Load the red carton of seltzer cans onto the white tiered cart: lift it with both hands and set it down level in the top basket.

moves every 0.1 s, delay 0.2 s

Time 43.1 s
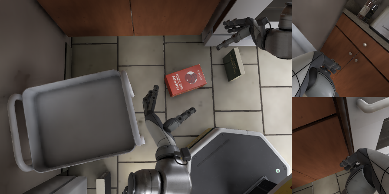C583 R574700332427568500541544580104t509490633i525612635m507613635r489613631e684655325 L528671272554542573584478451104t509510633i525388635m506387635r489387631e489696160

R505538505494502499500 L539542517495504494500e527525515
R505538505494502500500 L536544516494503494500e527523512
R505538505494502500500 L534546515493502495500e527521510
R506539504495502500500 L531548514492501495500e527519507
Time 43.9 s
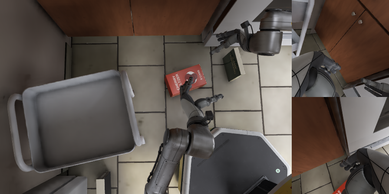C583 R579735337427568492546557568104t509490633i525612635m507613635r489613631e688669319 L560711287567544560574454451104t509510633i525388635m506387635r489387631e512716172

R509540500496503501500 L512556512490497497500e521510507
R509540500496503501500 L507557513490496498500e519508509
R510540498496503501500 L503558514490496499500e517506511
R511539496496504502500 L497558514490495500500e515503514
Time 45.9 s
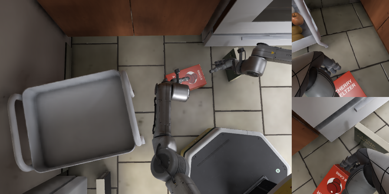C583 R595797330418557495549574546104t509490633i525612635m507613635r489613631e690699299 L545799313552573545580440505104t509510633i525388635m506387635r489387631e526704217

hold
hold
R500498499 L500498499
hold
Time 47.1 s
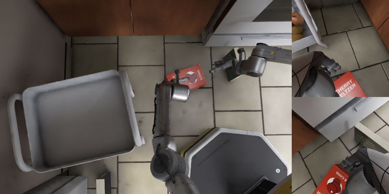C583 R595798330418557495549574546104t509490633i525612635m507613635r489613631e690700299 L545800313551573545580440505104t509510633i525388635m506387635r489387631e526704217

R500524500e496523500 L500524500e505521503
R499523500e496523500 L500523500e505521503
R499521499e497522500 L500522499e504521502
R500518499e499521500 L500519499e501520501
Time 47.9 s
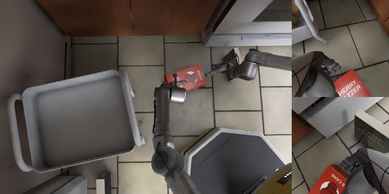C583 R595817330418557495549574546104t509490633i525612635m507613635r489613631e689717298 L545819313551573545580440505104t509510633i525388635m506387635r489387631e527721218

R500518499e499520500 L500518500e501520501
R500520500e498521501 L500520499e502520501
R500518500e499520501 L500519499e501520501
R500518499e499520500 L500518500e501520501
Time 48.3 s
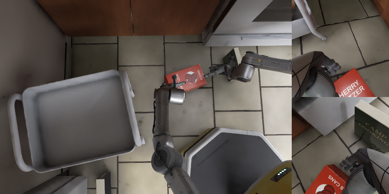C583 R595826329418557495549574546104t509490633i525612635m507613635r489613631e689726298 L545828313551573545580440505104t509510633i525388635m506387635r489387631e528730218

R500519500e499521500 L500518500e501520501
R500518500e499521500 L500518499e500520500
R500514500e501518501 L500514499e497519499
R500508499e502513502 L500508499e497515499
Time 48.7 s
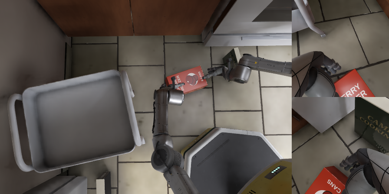C583 R595835330418557495549574546104t509490633i525612635m507613635r489613631e689735298 L545837313551573545580440505104t509510633i525388635m506387635r489387631e528739218

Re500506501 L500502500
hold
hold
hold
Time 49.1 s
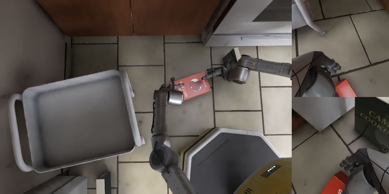C583 R595838330418557495549574546104t509490633i525612635m507613635r489613631e690741299 L545840313551573545580440505104t509510633i525388635m506387635r489387631e526745217

R500500500
R500499498 L503500498500500501500
R500499490500500499500 L510501493498498504500e502497505
R500500483501500498500 L518502489496497507500e504494509
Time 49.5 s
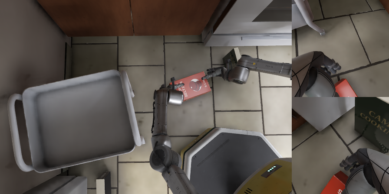C583 R595838329418557495549574546104t509490633i525612635m507613635r489613631e690740299 L545840313551573545580440505104t509510633i525388635m506387635r489387631e526745217

R500500478501500498500 L522502487496496509500e508494513
R500500477 L523502486496496509500e511494514
R500499478500500499500 L521501486497497508500e510494512
R497499482 L519500489e508496510
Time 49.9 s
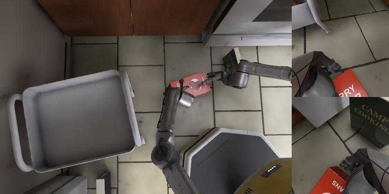C583 R595838322420559495551573546104t509490633i525612635m507613635r489613631e692742296 L553842308541580544586450512104t509510633i525388635m506387635r489387631e527743220

R491499487499499501500 L517500496499500500500
R486499491499499503500 L517498503500501497500
R485499494499499504500 L519498505501502496500
R485499494499498504500 L519498505501502495500i499506502m500506501r500503501
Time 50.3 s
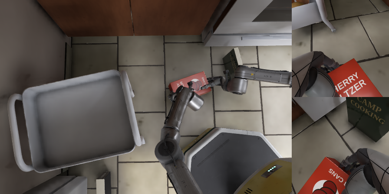C583 R593838315420559494550573546104t509490633i525614634m507614635r489613631e692745293 L559842305536583543588454515104t509510633i525384634m507384634r489385631e530741223

Ri500495502m500494502 Li499510504m500511503r500507502
R490500496i500492503m500491503r500496501 Li499514506m499515504r500510503
R491500496498499504500i499491503m499490503 L512500503502501496500i499517506m499518504r500512504
Ri499489504m499488503r500495502 Li499519507m499519504r500514504
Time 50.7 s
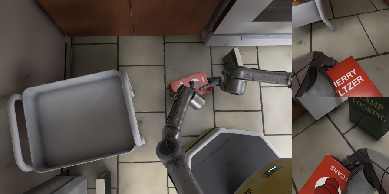C583 R591838315420559494550573547104t509490633i525619633m507619633r489617630e691745293 L561842305537583542587454515104t509510633i525377630m507376632r488379629e531741224

R490500495i499488504m499487503r499494502 Li500519506m500519503r500513503
Ri499487504m499486503 Li500519506m500519503r501512503
Ri499487504m499486503r499494502 Li500520506m500520503r501512503
Ri499486504m499485503r499494502 Li499521506m500520503r501513503
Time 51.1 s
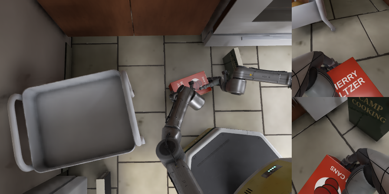C583 R592838315420560495551572547104t509490633i525617633m507618634r489615631e691745293 L560842305536583543588454515104t509510633i525382633m507381634r488384630e531741224

R489499494m499484503 L515498504i499521506m499520503
Ri499485505m499484504r500494502 Lm499520502r500512502
Rm499483503r500494501 Li499521505m499520502
R486498493i499484504m499483503 L518498505m500520501
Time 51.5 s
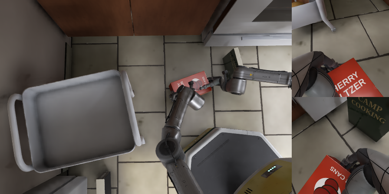C583 R593839315421560495552572547104t509490633i525616634m507617634r489614631e691745293 L560842305536583543588454515104t509510633i525385634m507385635r489387631e531741224

R484498492498498507500m499483503 L520497506i499520505
R483498492i499485504m499482503 L521497506502503494500m500519501r501508502
R483498492497497508500i499485504
Ri499484504 Li500521505
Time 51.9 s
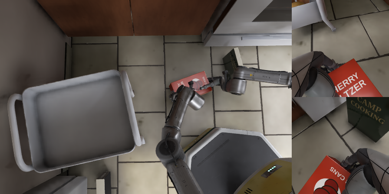C583 R593839315421561496552571547104t509490633i525614634m506615635r488613631e692745293 L560842305536583543588455515104t509510633i525387634m506386635r488388631e531741224

Rm500481502 Lr501509502
Ri499484504 Lm500521501
R482495492m500481502 L520494506i500522505
R482490492i500484504r500497501e493495501 L521489506e507495501
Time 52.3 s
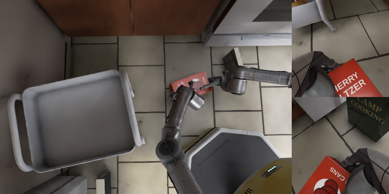C583 R593839315420560495552572547104t509490633i524613634m506615635r488612631e692745293 L560842305536583542588454515104t509510633i525386634m506386635r489387631e531741224

R482483492m500481502e493488501 L520483506i499523505m500522501r501509502e508488501
R482475493i500482504m501479502e493482501 L519476506e507482501
R481470493r501496501e494480502 L519471505i499524505m500524501e504480501
R482466494i501481505m501477502e496479503 L519467505i500525505e502478501
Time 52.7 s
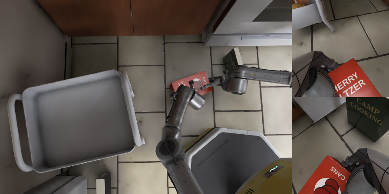C583 R593835315420560495552572546104t509490633i524615634m505616635r488613631e692742292 L560839305537583542587454515104t509510633i525385634m506385635r489386631e531738224

R482467494i501480505e495479502 L519468506e503479502
R481471493m501476502e494481502 L519472506i500526505m500525501e506480502
R481474493i501479505m501475502e493482501 L518475506e507481502
R481473493e493482501 L519474506i500527505m500526501e507481502
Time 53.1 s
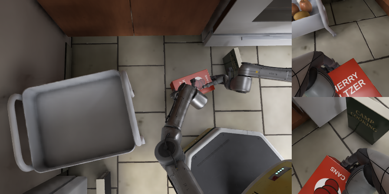C583 R593824315420560494552572546104t509490633i524615634m506616635r489613631e693732293 L560827305537583542587454515104t509510633i525385634m506385635r488386631e530729224

R482474493m501474502e493482501 L519474506e508481502
R482473493e493482501 L519474505i500528505m500527501e507481502
R481472493m500473501e493482501 L519474505r501510501e507481502
R481472493e493481502 L519473506m500528501e507480502
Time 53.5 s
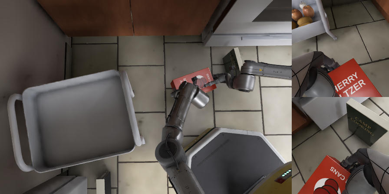C583 R593816315420560494552572546104t509490633i525614634m507616635r489613631e692723293 L560819305537583542587454515104t509510633i525386634m506385635r489386631e530720224

R481472493i500480504m500472501e493481502 L519473506i499528505e507480502
R481473493m500472501e493482501 L519474506i499529505m500528501r501510502e507481502
R481473493m500471501e493482501 L519475505e507481502
R481473493e493482501 L520474505m500529501e507481502
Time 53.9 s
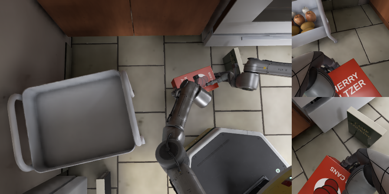C583 R593806315420560495552572546104t509490633i525614634m506615635r489613631e692714293 L560809305537583542587454515104t509510633i525386634m506385635r489387631e530710224

R481472493i501481504e493481502 L520472506e506481502
R481473493m500470500e493482502 L519474506e507482502
R481473493i501482504e493482501 L519475506i500528505e507481502
R481475493m500469500e492483501 L520476505m500530500r501509502e509482502
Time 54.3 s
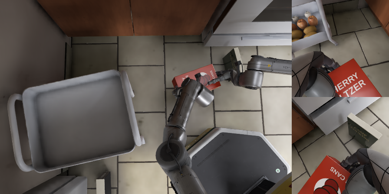C583 R593797315420560495552572546104t509490633i525614634m506615635r489613631e692705293 L560800305537583542587454515104t509510633i525386634m506386635r489387631e530701224

R481479493r500497501e490484500 L520480505i500527505e512483502
R481484493i501483504e491490500 L519486505i500526505e511489502
Rm500468500e492498501
Lr500508502
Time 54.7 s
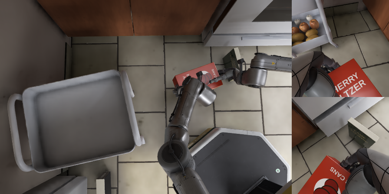C583 R593790315420560494552572546104t509490633i525614634m506615635r489613632e692697292 L560793305537583542587454515104t509510633i525386634m506386635r489387631e531693224

Ri501484504 L520493506i500525505m500531500
Rr500498501
Rm501467500 L519493506
Ri501485504 Lm500532500
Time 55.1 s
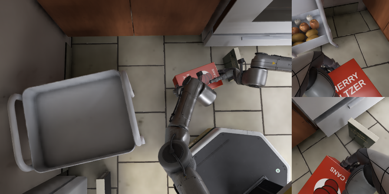C583 R594790315421560494552572546104t509490633i525614634m506615635r489613632e692696292 L560793305537583542587454515104t509510633i525386634m506386635r489387631e531692224

R480490494 L519492508r500508502
R479483501499498507500m500467500r500498500 L518485515
R477475509499500507500i501486503 L516476523503504495500
R473465516499500507500 L512465532503505496500i500524505m500533499
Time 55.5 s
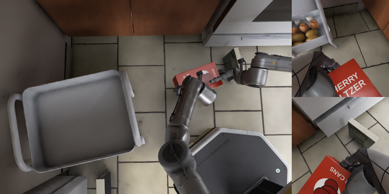C583 R593789316421561495552572546104t509490633i525614634m507615635r489613632e692695292 L560792306537583542587454515104t509510633i525386634m506386635r489387631e531691224

R469456521499500507500 L508457537502506496500
R465448525499501507500 L504450540502506496500r501508502
R462445523499501508500i501487503r499498500 L501446539503506495500
R458442521499500508500 L497444536503505495500
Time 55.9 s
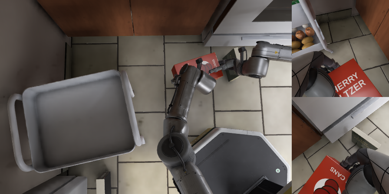C583 R590777326421562499555571543104t509490633i525614634m507615635r489613631e691691298 L557779317538583540588454512104t509510633i525386634m506386635r489387631e530685230

R456442519499499507500 L496443532503505496500m500534499
R454441516500499507500 L493442529503505496500i499524505r500508502
R453440512500499508500i501488503r500497501 L492442525502505495500
R451439509499499508500 L490442522e489478506
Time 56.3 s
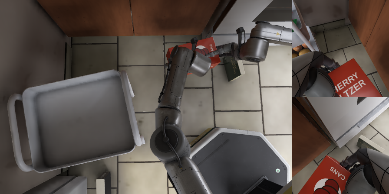C583 R580756338422563503558571541104t509490633i525614634m507615635r488613631e686683308 L547758330539583539589454508104t509510633i525386634m507386635r489387632e524673236

R449440506m499466500 L489442519503504496500
R447440504500498508500i500488503 L487442515503504496500
R447439501500498508500 L486442512
R446440497 L485443509
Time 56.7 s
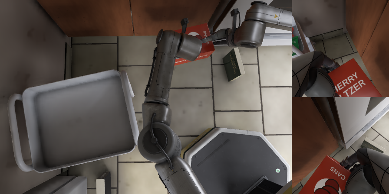C583 R567734344422563505560570539104t509490633i525615634m507615634r488614631e676675316 L534736337540584538589455506104t509510633i525386634m506386635r489387632e516661238

R446440495i501488503r500496502 L484443507502504495500
R445441492499497508500i501488503r501496502 L484443504
R445442490 L483444502r500508501
R444443487500497508500 L482445499
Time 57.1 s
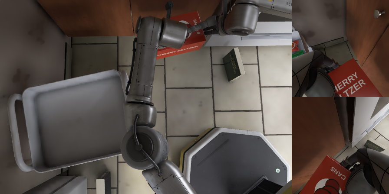C583 R551712346423563506560570539104t509490633i525615634m506616634r488615631e661667323 L518714339540584537589455506104t509510633i525386634m506385635r489387632e507649237

R444443485r501494501 L482446497i500524505
R444444481 L482446494
R445445479m500464500e450483496 L482447491r501508502e487483490
R444446476r500493502 L481448489e488484490
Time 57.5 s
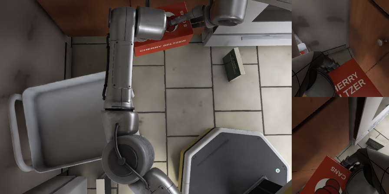C583 R535691343423564506561569538104t509490633i525616634m506616634r489615631e643656326 L502694336540584537589455506104t509510633i525385634m506385635r488386631e498637232

R444447474 L480450487i500525506
R444449471500497508500i501487503 L480451484
R444451468r501492502 L480453481503503496500
R444453465 L480455478r500509502
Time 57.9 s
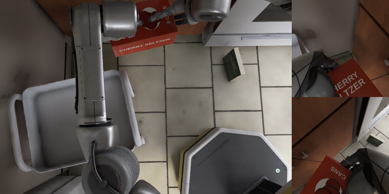C583 R520674337423564506561569538104t509490633i525616634m507617634r488615631e624646325 L487676330540584537589454506104t509510633i525384634m506385635r489386631e489628225

R444455462r501491502 L480456476i500526506
R445459458 L480460473
R445463455499496509500r500490502e453481469 L480464470502503496500
R446468452r500489503e454484465 L480469467i500527506r500510502
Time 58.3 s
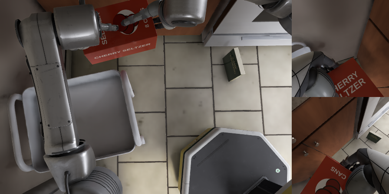C583 R500655325424564507561569539104t509490633i525616633m507617634r489616631e604632318 L468658317540583538589455506104t509510633i525384634m507385635r489386631e482620214

R447474448 L481475464
R448482444500496509500r500488503e461480462 L483483460
R451490442i501486504 L485491458i500528506
R455499441r500487503 L488501457e488514465
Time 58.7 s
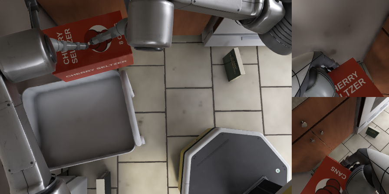C583 R482645307424564506561569539104t509490633i525616633m507617634r489616631e586622305 L451648299539584538589455507104t509510633i525384634m507385635r489386631e475615200

R458510441r500486503 L492511458502503495500
R462520442 L495521459i500529506
R467525445i501485504r500485503 L500527462
R472527452e483506471 L505529469
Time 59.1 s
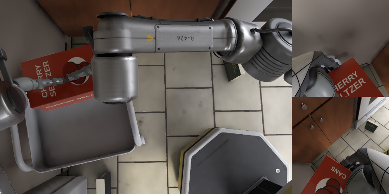C583 R469649285424565506561568540104t509490633i525616633m507618634r489616630e573618289 L437652277539583539589455507104t509510633i525384634m507384635r489386631e468618181

R477526460r500484503e487501477 L509527477i499530506
R481522468e490502481 L513523484r500511502
R483516475i501484504r500483503e491504484 L516518491i499531506
R485505484e494504489 L518508500
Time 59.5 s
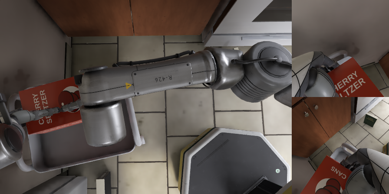C583 R463663269424564507561568540104t509490633i525616633m507618634r489616630e567619278 L431666261539584539589455507104t509510633i525384633m506384634r489386631e467624163

R487497489498496508500r500482504e496505492 L519500506r501512502
Lr501512503
R487495493498497509500 Li500532506
Ri501484504r500481504
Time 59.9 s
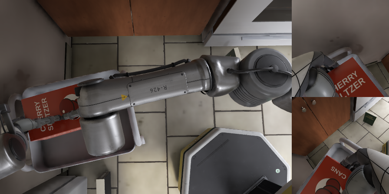C583 R462667266424565506561568541104t509490633i525616633m507617634r489615630e566620275 L431670258539584538589455507104t509510633i525384633m506384634r489386631e467627159

Ri501483504
Lr501513502
Rr501480504
R489500494498498509500 L518501510502504496500
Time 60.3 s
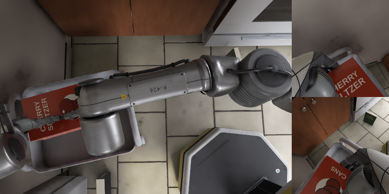C583 R462668266424565506561568541104t509490633i525616633m507617634r488615631e565620275 L431670257539584538589455507104t509510633i525384633m506384634r489386631e467627159

R491507495498499508500r500479504e499504498 L516509511r500513503e500508508
R491519496e499505497 L516521512502504496500e501516508
R490528497499498508500e498510496 L517530511
R490534496499498508500e497513494 L517536510
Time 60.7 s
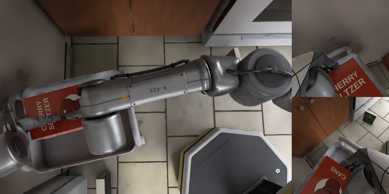C583 R463671266424565506562568540104t509490633i525614634m507615634r489613632e566620275 L430674258539584538589455507104t509510633i525384634m507384635r489386631e467627159

R489534495e495514490 L517536509
R489526495e497514491 L517528508
R490516494i500486503r501482502 L518520507
R490509494 L518512508r500513502
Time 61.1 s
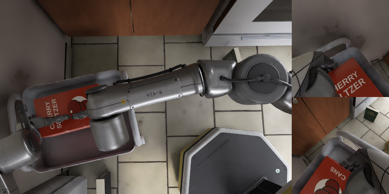C583 R463688267424565507562568540104t509490633i525614634m506615634r488613632e565623274 L430691259539584537589455506104t509510633i525384634m507384635r489386631e467635160

R489507494i501487503 L517509508
R489504495 L516505508i500531506
R491502495499498507500i501488503r500484503 L515504507502503497500
R491501495 L516502508
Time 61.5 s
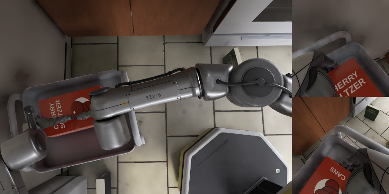C583 R463694267424565507561568540104t509490633i525613634m507614634r489611631e565627273 L430697259539584537589455506104t509510633i525384634m506385635r489387631e468638160

Ri500491502r500487502 L516501508
Ri500493501m499471499r500489502
Ri500495501m499471500r500491502 Lm500533499
Ri500496501m499472500r500492502 Lr500510503
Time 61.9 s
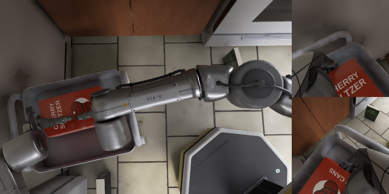C583 R463695266424565507562567541104t509490633i526610636m507610635r489608632e565628273 L430698259538584538590457506104t509510633i525386634m507387635r489389631e468639160

R490499496498499506500i500497500r499493502 L515500508
R492499497498499505500i500498500m499473500r499494501 L512501507501502496500r500509502
R494499497499500503500m499473501r499495501 L508501506501501497500i499529505
R496499497499501501500i500500499m499474501r500496501 L505500505501501498500r500506501
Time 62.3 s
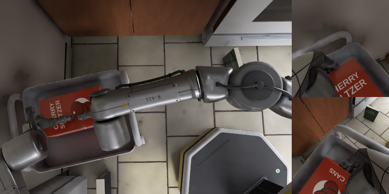C583 R463695266425566508563567540104t509490633i525610635m507610635r489608633e565628272 L429698259538585537590457506104t509510633i526388635m507389635r489390632e468639160

R498498498500501500500i500501499m499476501r500498501 L503499504501502499500i499523503m500526498r500503501
R501498499500501500500i500503498m499478500r500499500 L503497503i499519503m499522499r499499500
R502495500500501500500i500505498m500480500r500501500 L503494502501501498500i499514502m499517499r500493498
R502492500i500507497m500482500r500503499 L504491502i499510501m499512499r500492498
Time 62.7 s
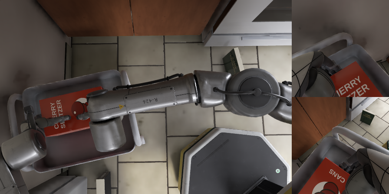C583 R464696267429570510567563539101t509490633i525608636m506607636r488606633e563628269 L427699259536585537591459506094t509510633i525399638m507400636r489396634e468639161

R501485500500500501500i500506498m501484500r500506499 L504484502i499505501m500508500r500494498
R501477500i500504499m501487500r500506499 L504476502i499502500m500506500r500497499
R500467499m501489500r500504499 L504466502i500499500m500503500
R500458499m501492500 L504457501i500497499m500501500
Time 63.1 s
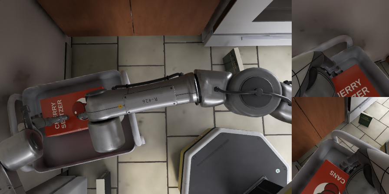C583 R465692267431571511569561539101t509490633i524611635m506603637r488611632e563626269 L427695259537585538590457506092t509510633i524401638m506403637r489388631e468638161

R500452500m501497500 L502450500i501490498m501495500
R502448500m500514499e502467498 L500448500i501488497m500485499
R505446501m500516499e505462499 L501446500i501488497m500486499
R508445502m500512499e506465501 L503446500i500494498m500490499
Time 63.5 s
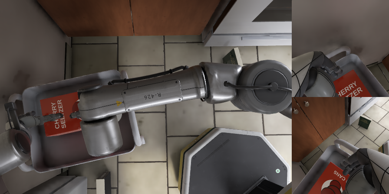C583 R465674267430570511568562539099t509490633i525613635m507597637r488613631e564617270 L428677260538584538590457505096t509510633i525397637m507400637r489387631e467630161

R512449503 L506449501
R515456503 L508455501
R515465503 L508464501
R512474502 L508474501
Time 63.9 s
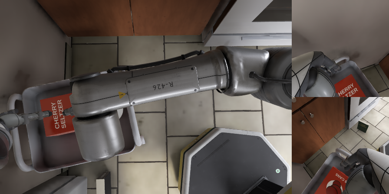C583 R469652268430570511568562539104t509490633i525613635m507612636r488613631e567601272 L429655260538584538590457505104t509510633i525390636m507387636r489387631e467621163

R508486501 L506485501
R504494500
L502499500
R501499500
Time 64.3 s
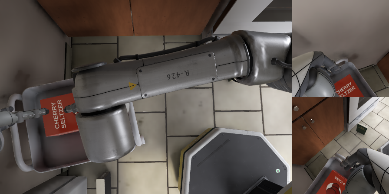C583 R473643268430570511568562539104t509490633i525613635m507612636r488613631e570593276 L431645261538584538590457505104t509510633i525391636m507387635r489387631e467615164

hold
hold
R502499500
R503499500 L503498500
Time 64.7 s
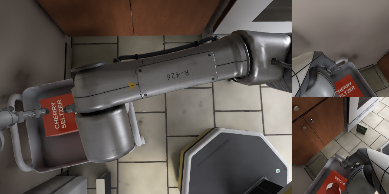C583 R473643268430570511568562539104t509490633i525613635m507612636r488613631e570593276 L431646261538584538590457505104t509510633i525391636m507387635r489387631e467615164

hold
R503499501
hold
L501499500
